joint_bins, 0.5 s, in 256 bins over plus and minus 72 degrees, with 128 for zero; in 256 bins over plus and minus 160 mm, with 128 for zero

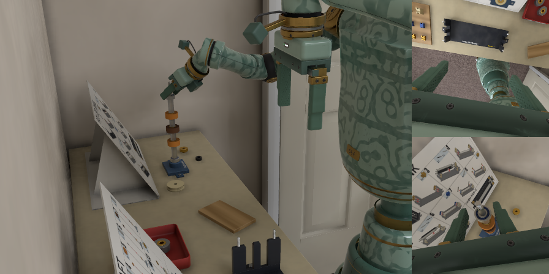R joints 39 48 -29 114 56 -129 -63, 528 -428 260, 51 -57 -64, -74 -67 0, 45. L joints 123 57 -94 108 156 -128 100, 421 278 419, 1 -1 -100, 1 -100 1, 110. Torso joints 367. Base. Camera 722 958 671, -20 -91 -37, -97 23 -4

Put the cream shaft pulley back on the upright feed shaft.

123 122 130 139 134 109 141 105 128 128 128 128 128 128 128 255 128 128 128 128
